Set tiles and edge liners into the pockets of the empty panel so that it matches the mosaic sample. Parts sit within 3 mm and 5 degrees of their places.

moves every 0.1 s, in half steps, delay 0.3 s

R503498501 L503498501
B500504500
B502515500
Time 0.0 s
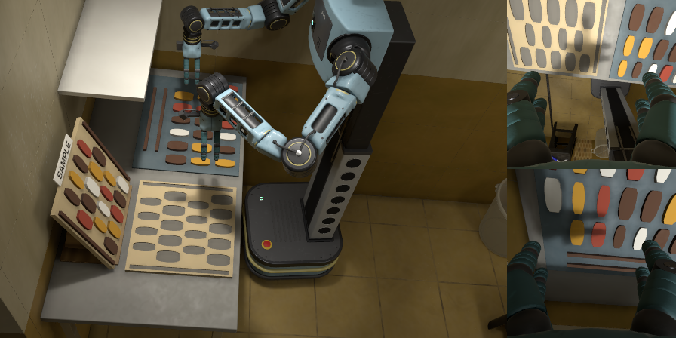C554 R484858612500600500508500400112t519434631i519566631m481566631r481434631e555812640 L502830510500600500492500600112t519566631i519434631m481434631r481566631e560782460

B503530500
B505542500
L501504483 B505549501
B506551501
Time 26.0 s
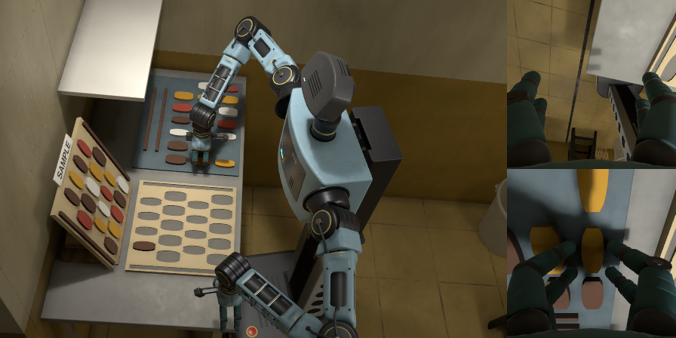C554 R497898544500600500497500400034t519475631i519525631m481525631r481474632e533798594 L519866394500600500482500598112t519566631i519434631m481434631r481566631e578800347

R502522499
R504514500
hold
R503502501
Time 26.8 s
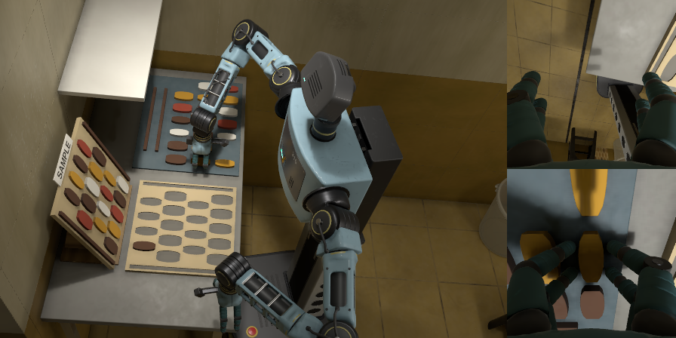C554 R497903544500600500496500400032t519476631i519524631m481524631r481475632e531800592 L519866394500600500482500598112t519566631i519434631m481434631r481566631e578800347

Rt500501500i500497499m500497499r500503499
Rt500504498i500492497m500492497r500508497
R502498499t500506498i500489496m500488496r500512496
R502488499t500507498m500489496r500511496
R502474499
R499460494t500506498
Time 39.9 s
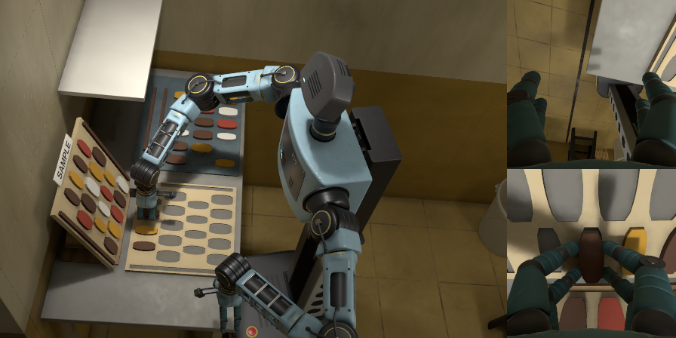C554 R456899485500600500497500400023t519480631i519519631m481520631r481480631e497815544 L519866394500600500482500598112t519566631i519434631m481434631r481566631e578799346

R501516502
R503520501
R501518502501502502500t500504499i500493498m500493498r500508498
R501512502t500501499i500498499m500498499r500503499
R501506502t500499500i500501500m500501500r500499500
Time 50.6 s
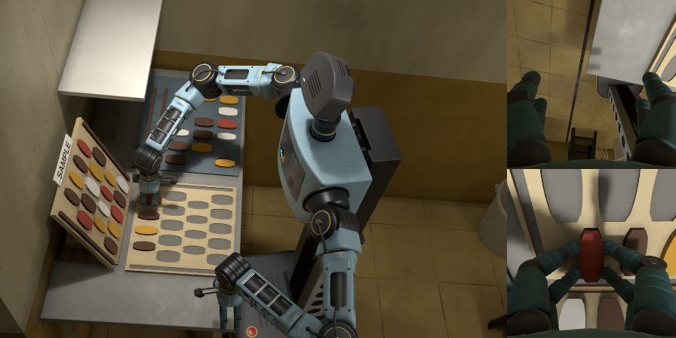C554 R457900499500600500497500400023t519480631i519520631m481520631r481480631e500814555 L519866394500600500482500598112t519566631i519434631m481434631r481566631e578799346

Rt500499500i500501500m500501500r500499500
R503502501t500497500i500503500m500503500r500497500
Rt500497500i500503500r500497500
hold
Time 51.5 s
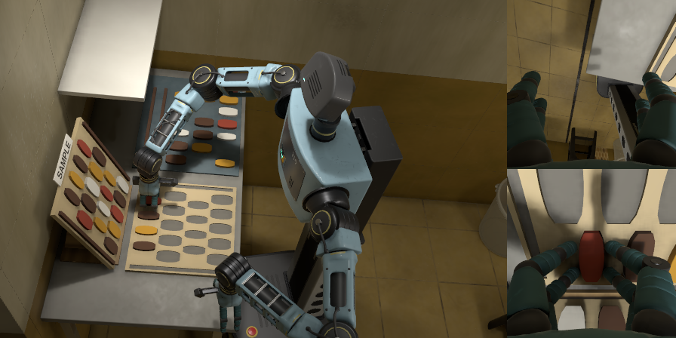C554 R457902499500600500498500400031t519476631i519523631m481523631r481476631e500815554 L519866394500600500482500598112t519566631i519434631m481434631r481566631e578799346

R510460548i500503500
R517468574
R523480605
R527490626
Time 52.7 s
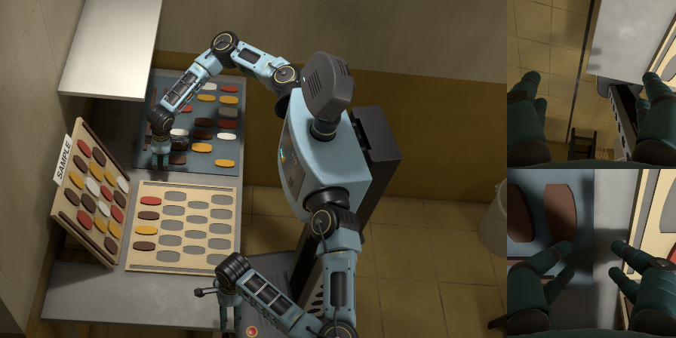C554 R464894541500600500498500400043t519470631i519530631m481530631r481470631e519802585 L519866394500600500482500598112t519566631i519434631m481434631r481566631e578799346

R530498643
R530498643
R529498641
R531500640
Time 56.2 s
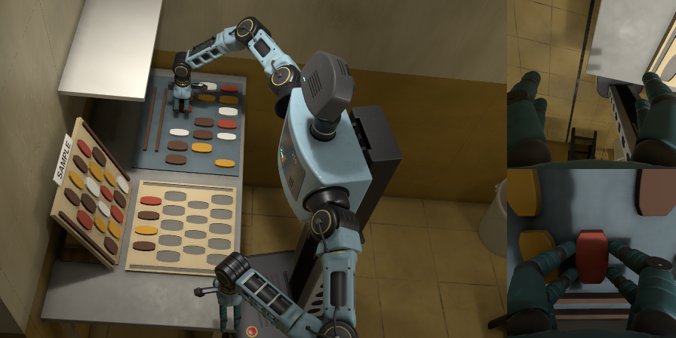C554 R477902607500600500496500400033t519476631i519525631m481525631r481476631e534797594 L519866394500600500482500598112t519566631i519434631m481434631r481566631e578800347

R499462421
R500478391
R500488372
R499494358
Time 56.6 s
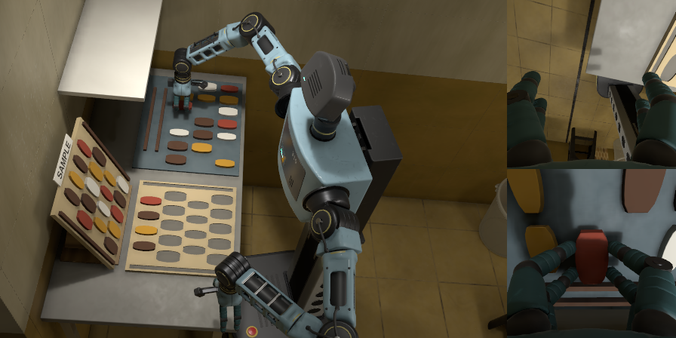C554 R477896602500600500496500400033t519476631i519525631m481525631r481476631e538794596 L519866394500600500482500598112t519566631i519434631m481434631r481566631e578800347

R498496354
R499498351
R499498351e459522483
R500498353e449520477
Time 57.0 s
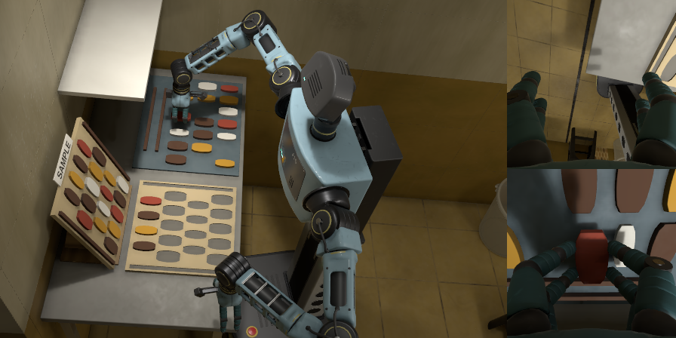C554 R477894582500600501496501400032t519476631i519525631m481525631r481476631e537794595 L519866394500600500482500598112t519566631i519434631m481434631r481566631e578800347

R500498353e443524471
R498498354
R500498353
R500498353
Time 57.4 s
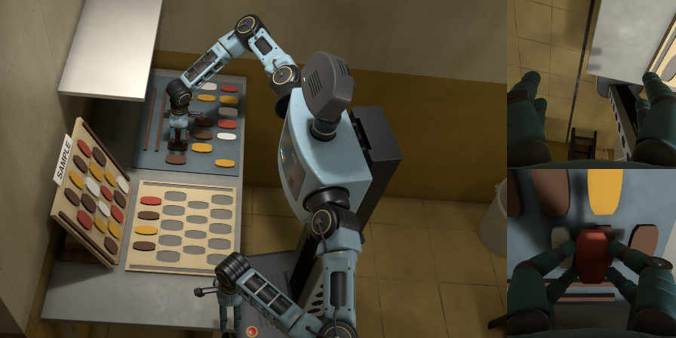C554 R476894558500600501496501400032t519476631i519525631m481525631r481476631e529798592 L519866394500600500482500598112t519566631i519434631m481434631r481566631e578800347

R500498353
R500498353
R500498353e429538424
R500498353e430536414
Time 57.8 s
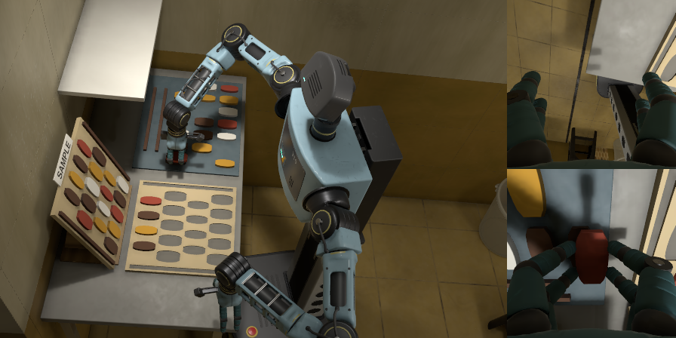C554 R476894535500600501496501400032t519476631i519525631m481525631r481476631e519804584 L519866394500600500482500598112t519566631i519434631m481434631r481566631e578800347

R498498354e432532406
R498498354
R498498354
R500498353
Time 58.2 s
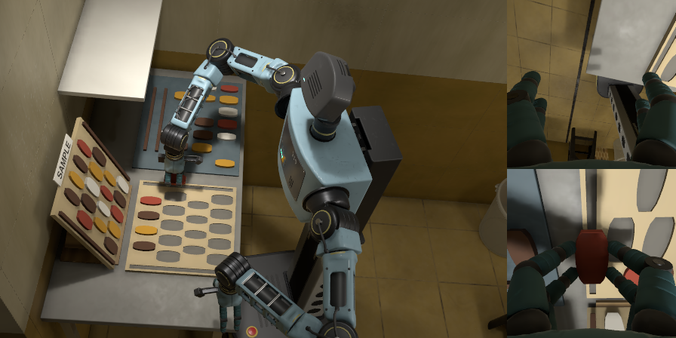C554 R476894511501600501496501400032t519476631i519525631m481525631r481476631e507810571 L519866394500600500482500598112t519566631i519434631m481434631r481566631e578800347

R500498353
R501498355
R499498356
R501502357e487514366
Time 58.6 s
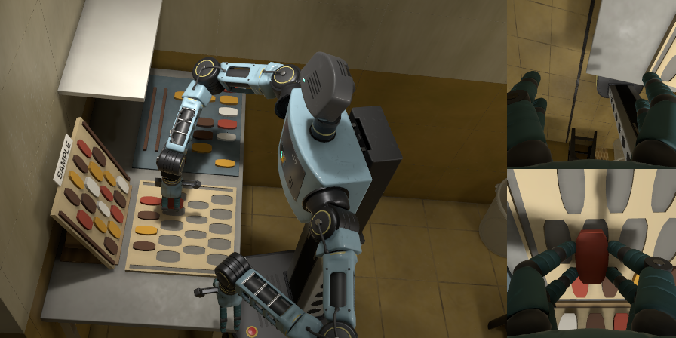C554 R475894487501600501496501400032t519476631i519525631m481525631r481476631e499815552 L519866394500600500482500598112t519566631i519434631m481434631r481566631e578800346

R500508365e497510367
R502516387
R501520413
R501522448
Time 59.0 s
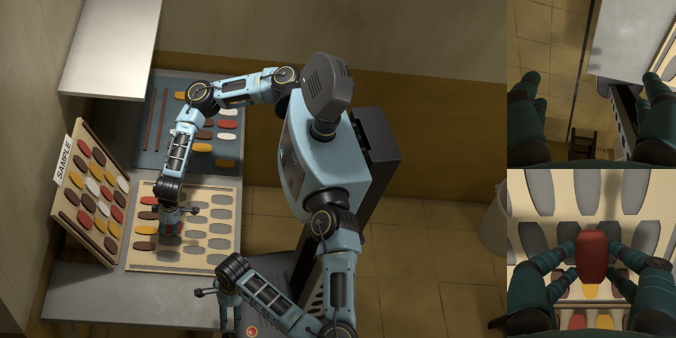C554 R475894463501600501496501400032t519476631i519525631m481525631r481476631e497818531 L519866394500600500482500598112t519566631i519434631m481434631r481566631e578800346

R501520474
hold
R500506500
hold
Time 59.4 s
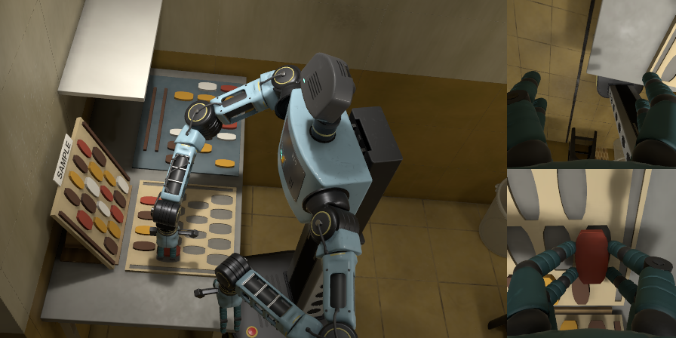C554 R475898449501600501496501400032t519476631i519525631m481525631r481476631e499820518 L519867394500600500482500598112t519566631i519434631m481434631r481566631e578800346

hold
hold
R500508504498498501500
R499516505498496501500
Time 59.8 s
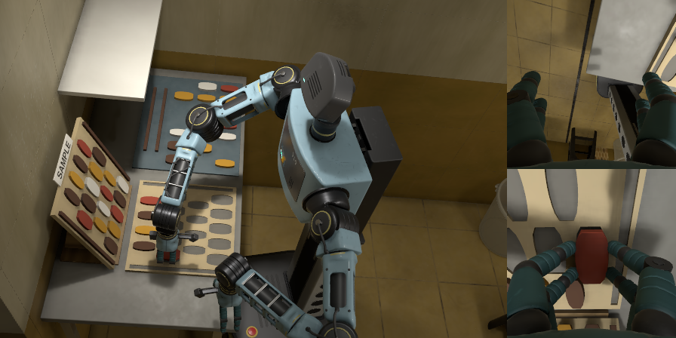C554 R475899449500600500496500400032t519476631i519525631m481525631r481476631e499820518 L519866394500600500482500598112t519566631i519434631m481434631r481566631e578800346

R499520505
R500518504t500504499i500492498m500492498r500508498
Rt500501500i500497500m500497500r500503500
Rt500499500i500501500m500501500r500499500
R501502502t500498500i500503500m500503500r500497500
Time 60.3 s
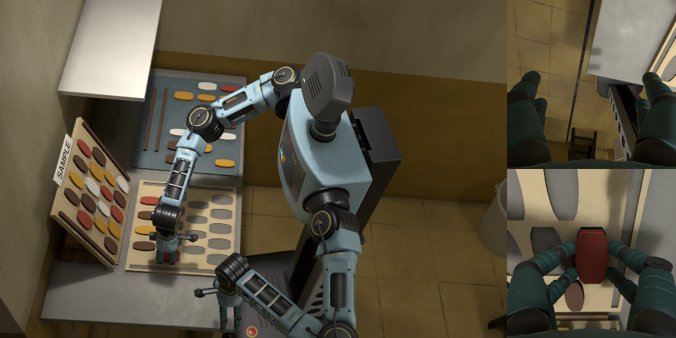C554 R475901449500600500498500400033t519476631i519525631m481525631r481476631e500822517 L519866394500600500482500598112t519566631i519434631m481434631r481566631e578800346

Rt500498500
R501500502
R501498502
R503488501
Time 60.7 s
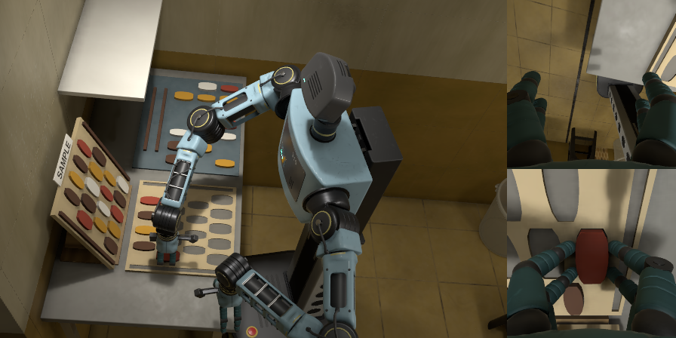C554 R475903449500600500498500400037t519474631i519527631m481527631r481474631e500822517 L520866394500600500482500598112t519566631i519434631m481434631r481566631e578800346

R502476503t500498500i500502500m500502500r500497500
R502462511t500497500
R502456522
R503460547m500501500
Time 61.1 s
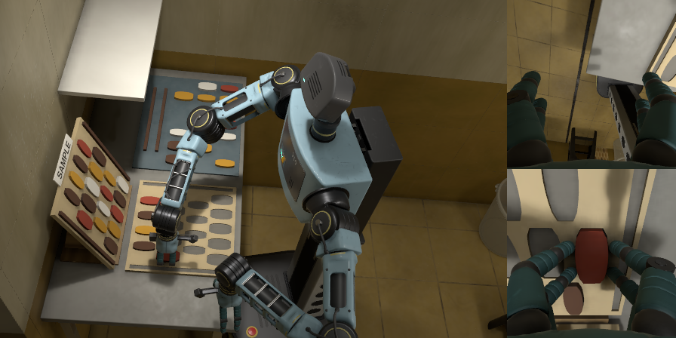C554 R475901449500600500498500400039t519473631i519528631m481528631r481473631e500821518 L519867394500600500482500598112t519566631i519434631m481434631r481566631e578800346

R501468576r500499500
R501480607502500499500e489482602
R502490627e497480616
R503496641
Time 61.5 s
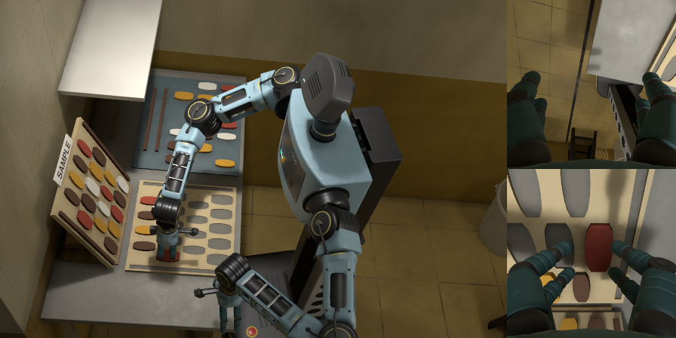C554 R475895455499600499498499400043t519471631i519530631m481529631r481471631e497819526 L519867394500600500482500598112t519566631i519434631m481434631r481566631e578800346

R503498645
R503500645
R504500647
R503502645502502499500
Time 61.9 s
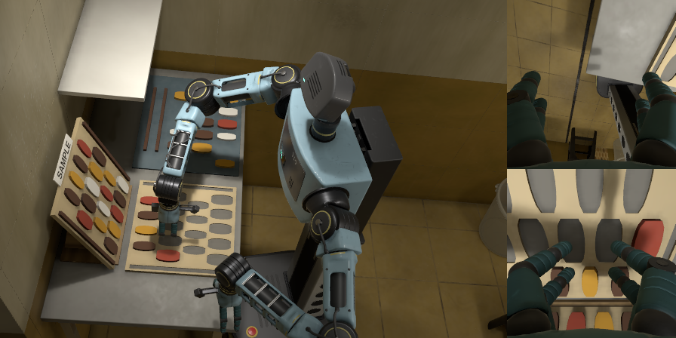C554 R475894475499600500498500400043t519471631i519530631m481530631r481470631e497816546 L519866394500600500482500598112t519566631i519434631m481434631r481566631e578799346

R502500646
R502500646
R502500646e556458593
R503500645
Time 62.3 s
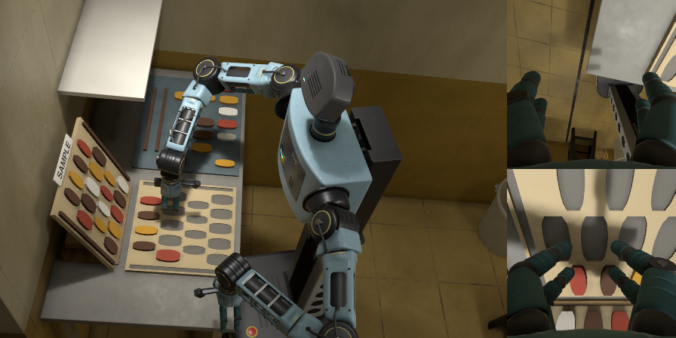C554 R475894499499600500497500400043t519471631i519530631m481530631r481470631e504812565 L519866394500600500482500598112t519566631i519434631m481434631r481566631e578799346

R502500643
R503504641
R503508633
R503514613500502500500
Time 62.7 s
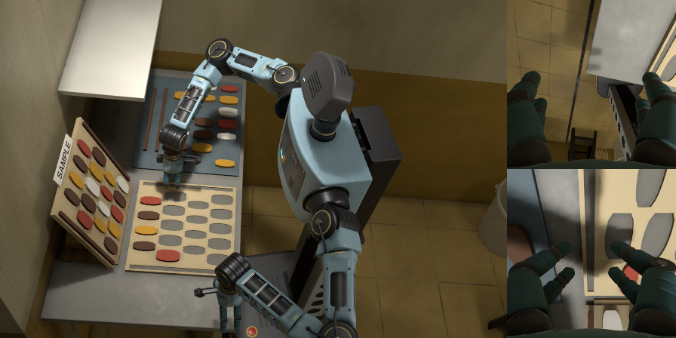C554 R474894522500600500497500400043t519471631i519530631m481530631r481470631e514806579 L519866394500600500482500598112t519566631i519434631m481434631r481566631e578799346

R501520588
R501520556
R501518529
hold
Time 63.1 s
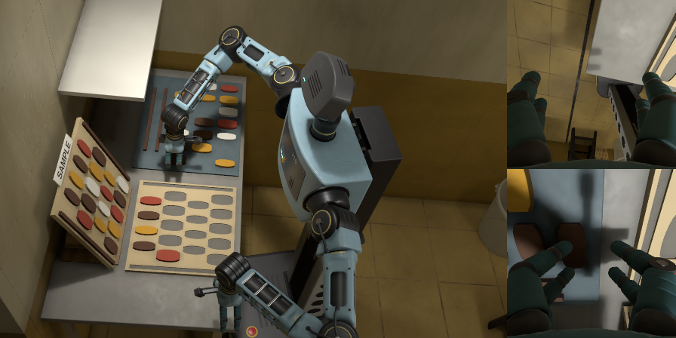C554 R474896541500600499497499400043t519471631i519530631m481530631r481470631e522802587 L520866394500600500482500598112t519566631i519434631m481434631r481566631e578800346

R502506503
hold
hold
hold
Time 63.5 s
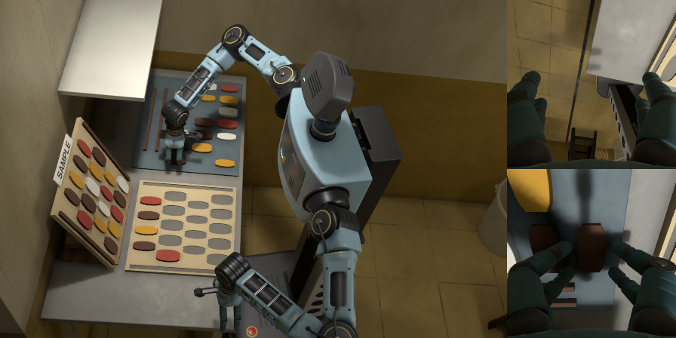C554 R474898545500600500496500400043t519471631i519530631m481530631r481470631e523802588 L519866394500600500482500598112t519566631i519434631m481434631r481566631e578800346

hold
hold
R502498499
R502498496
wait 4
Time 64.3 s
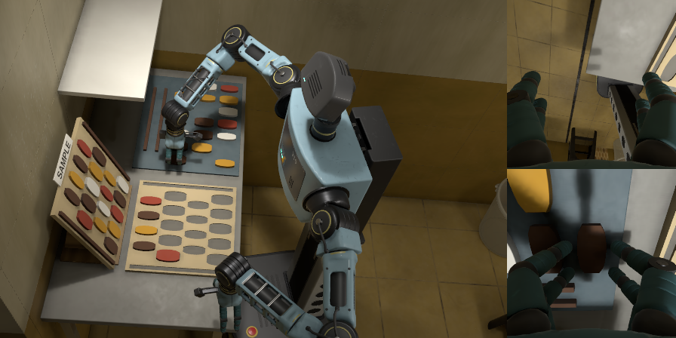C554 R474898544500600500496500400043t519471631i519530631m481530631r481470631e523802587 L519866394500600500482500598112t519566631i519434631m481434631r481566631e578800346

R504512502
R507524503
R507530503
R505524501
R503514501
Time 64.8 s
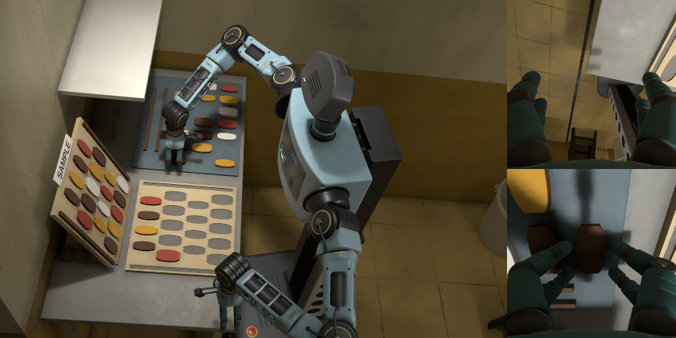C554 R475900544500600500496500400043t519471631i519530631m481530631r481470631e523803587 L519866394500600500482500598112t519566631i519434631m481434631r481566631e578800346

hold
hold
Rt500504500i500495500m500495500r500505500
hold
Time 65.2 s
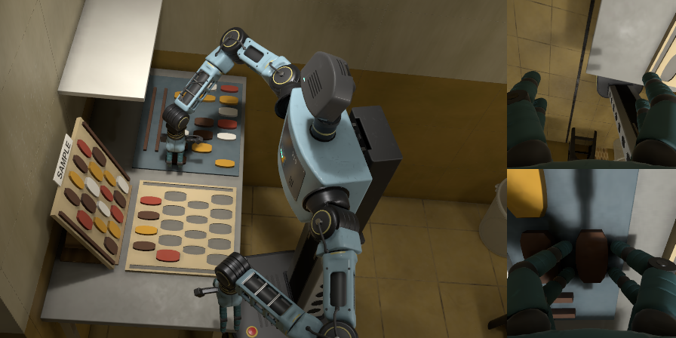C554 R475903545500600500496500400043t519471631i519530631m481530631r481470631e522804586 L519866394500600500482500598112t519566631i519434631m481434631r481566631e578800346

Rt500505500i500495500m500495500r500505500
Rt500504500i500495500m500495500r500505500
Rt499500500i500499500m500499500r500501500
Rt500503499i500494498m500494498r500506498
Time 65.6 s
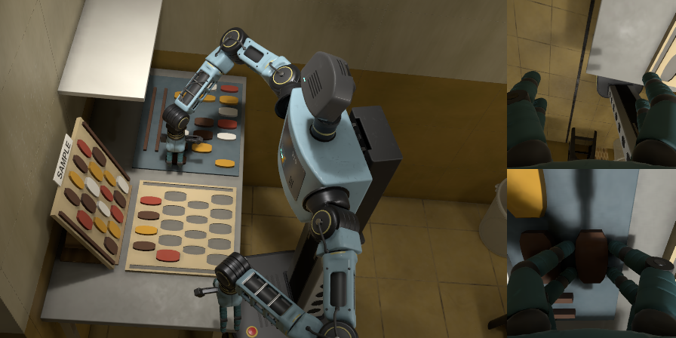C554 R475903545500600500496500400035t519474631i519526631m481526631r481474631e522804586 L519866394500600500482500598112t519566631i519434631m481434631r481566631e578800346

Rt500506498i500489497m500489497r500511497
Ri500490497
Ri500491498
R502488499
R502474499
R502460492
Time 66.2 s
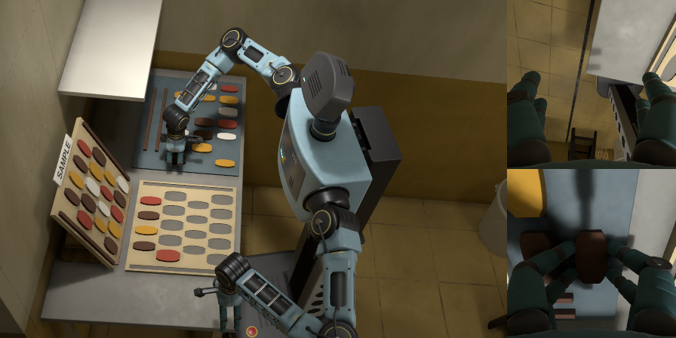C554 R475903545500600500496500400033t519475630i519524631m481525631r481475631e522804586 L519866394500600500482500598112t519566631i519434631m481434631r481566631e578800346

R502452480
R501456455
R501464427
R502478398
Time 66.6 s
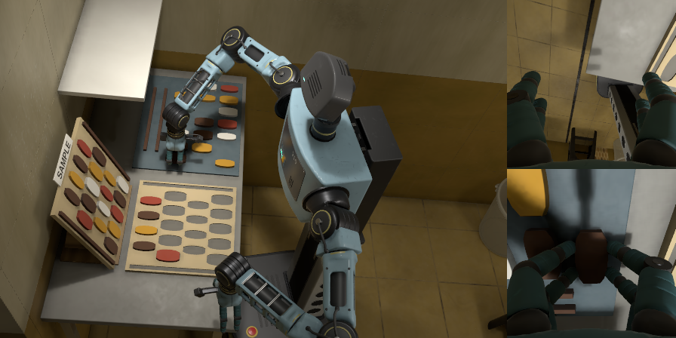C554 R475899544500600500496500400033t519475630i519524631m481525631r481475631e523803588 L519866394500600500482500598112t519566631i519434631m481434631r481566631e578800346

R502490380e441524449
R502496368
R502498363
R504498362
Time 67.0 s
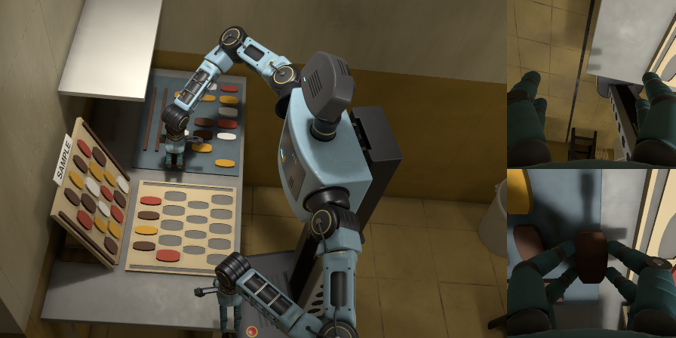C554 R475894532500600500496500400033t519475630i519524631m481525631r481475631e518805583 L519866394500600500482500598112t519566631i519434631m481434631r481566631e578800347

R503496361
R503498361
R503498361e445526398
R503498361e453528391
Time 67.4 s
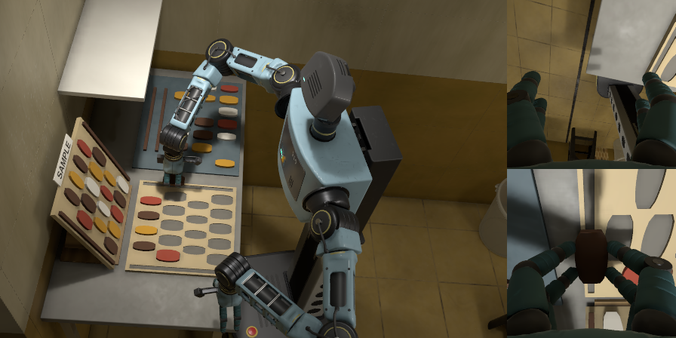C554 R475894510500600500496500400033t519475630i519524631m481525631r481475631e507810571 L519866394500600500482500598112t519566631i519434631m481434631r481566631e578799347

R504498362e459522385
R503502365
R503508372
R503516393
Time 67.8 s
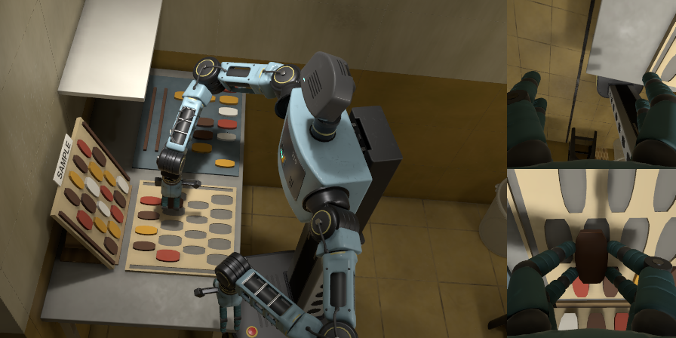C554 R475894488500600500496500400033t519475630i519524631m481525631r481475631e499815553 L519866394500600500482500598112t519566631i519434631m481434631r481566631e578799347

R504522418
R502522450
R502520476
hold
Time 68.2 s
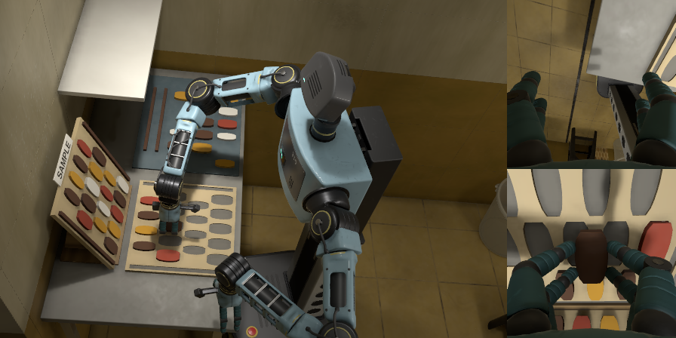C554 R476896468500600501496501400033t519475630i519524631m481525631r481475631e497819536 L519867394500600500482500598112t519566631i519434631m481434631r481566631e578799347

R502506499
hold
hold
hold
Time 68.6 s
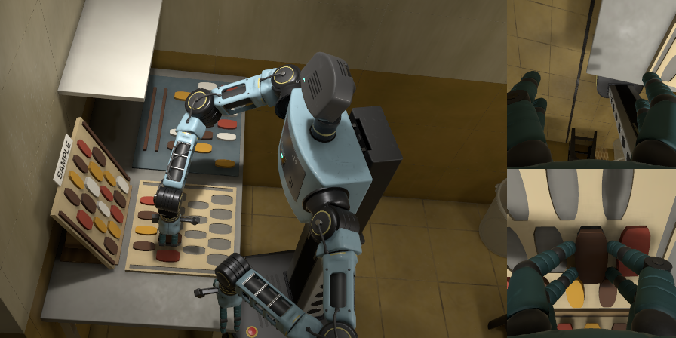C554 R476899463500600500496500400033t519475630i519524631m481525631r481475631e498820532 L519866394500600500482500598112t519566631i519434631m481434631r481566631e578799347

hold
hold
R500498504
R501498506
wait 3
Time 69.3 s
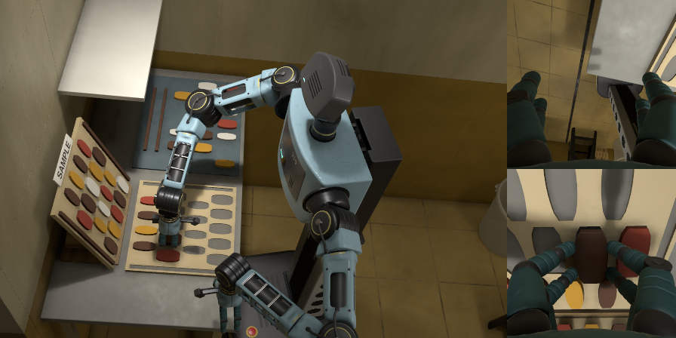C554 R476899463500600500496500400033t519475630i519524631m481525631r481475631e498820533 L519866394500600500482500598112t519566631i519434631m481434631r481566631e578799346

hold
R501508502
R501516502
R501520502
R501516502t500504499i500493498m500493498r500507498
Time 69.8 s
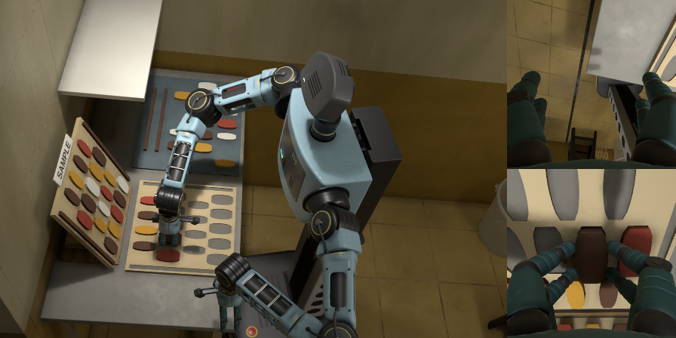C554 R476899463500600500496500400033t519475630i519524631m481525631r481475631e498820533 L519866394500600500482500598112t519566631i519434631m481434631r481566631e578799346

R502510503t500501500i500498500m500498500r500502500
Rt500499500i500501500m500501500r500499500
Rt500498500i500502500m500502500r500498500
hold
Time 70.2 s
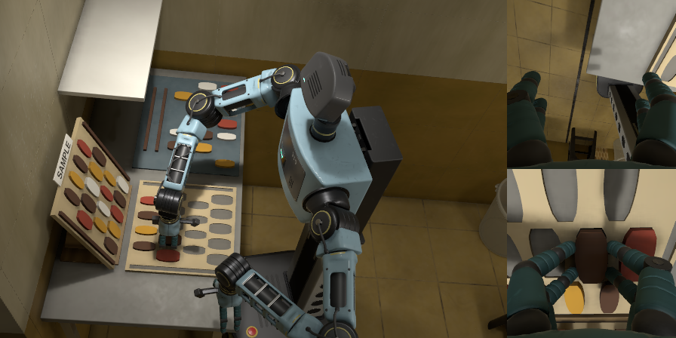C554 R475902463500600500496500400033t519475630i519525631m481525631r481475631e498821532 L519867394500600500482500598112t519566631i519434631m481434631r481566631e578799346

hold
R503498501
R503488501t500501500
R502476503t500498500i500502500m500502500r500498500
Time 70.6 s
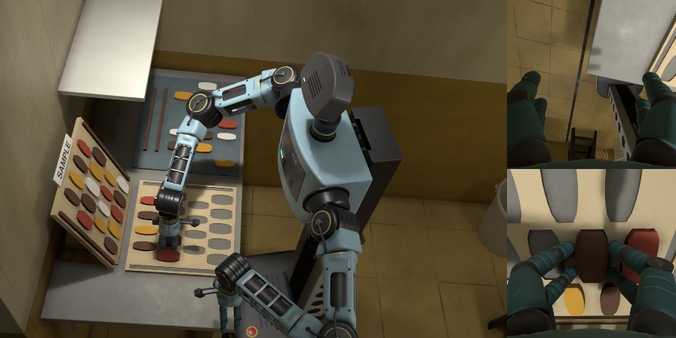C554 R476902463500600500496500400037t519473631i519527631m481527631r481473631e498821532 L519866394500600500482500598112t519566631i519434631m481434631r481566631e578799346

R503464510i500503500m500503500r500497500
R506456522
R514460547t500498500
R525468576e501478579
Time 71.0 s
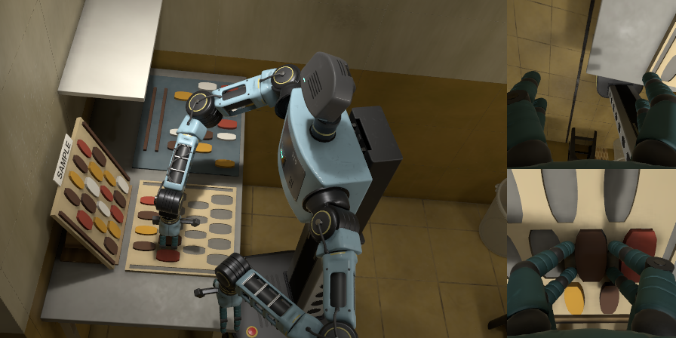C554 R476900463500600500496500400039t519472631i519527631m481528631r481472631e498820533 L519867394500600500482500598112t519566631i519434631m481434631r481566631e578799346

R536482607i500501500e512478605
R544490628e524476621
R549496639
R549498643
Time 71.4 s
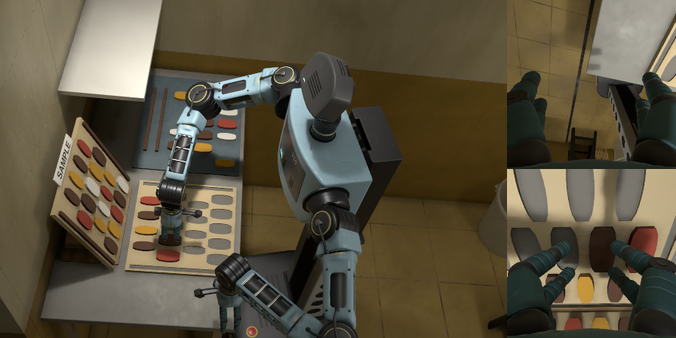C554 R478894471499600500496500400043t519470631i519529631m481529631r481471631e498817545 L519867394500600500482500598112t519566631i519434631m481434631r481566631e578799346

R550500645
R550500645
R551502647
R550500645
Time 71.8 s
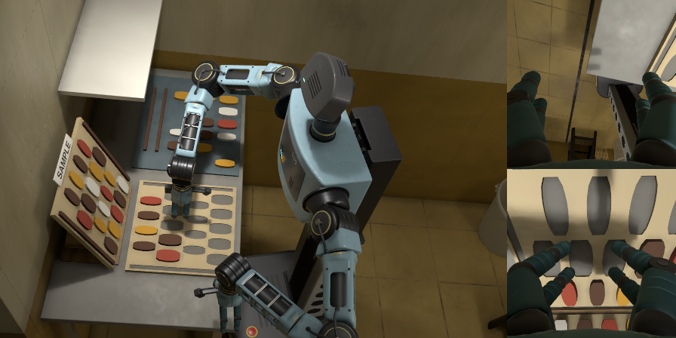C554 R485894493499600499496499400043t519470631i519530631m481529631r481471631e505813566 L519866394500600500482500598112t519566631i519434631m481434631r481566631e578800346

R550500645
R552500644
R551500642
R549500643502498499500
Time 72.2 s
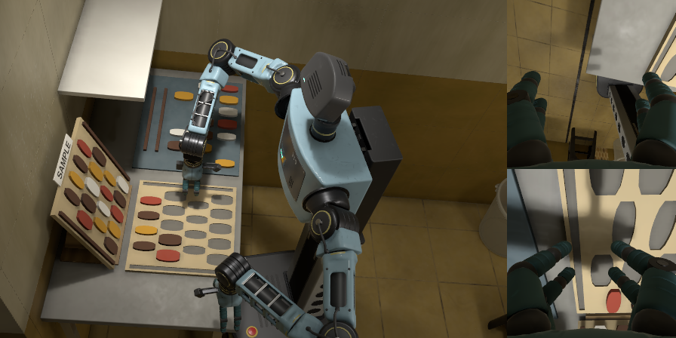C554 R492894516499600499496499400043t519470631i519530631m481529631r481471631e519806584 L519866394500600500482500598112t519566631i519434631m481434631r481566631e578800346

R548500642
R549500643
R551500642
R549498643
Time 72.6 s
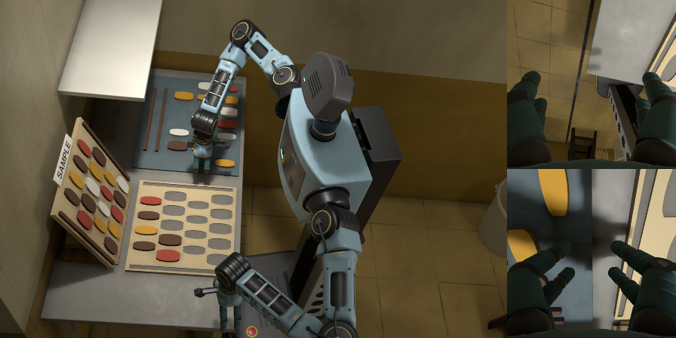C554 R500894539499600499497499400043t519470631i519530631m481529631r481470631e536796595 L519866394500600500482500598112t519566631i519434631m481434631r481566631e578800346

R549498643e585442509
R549498643e576448503
R549498643e569458498
R548500642
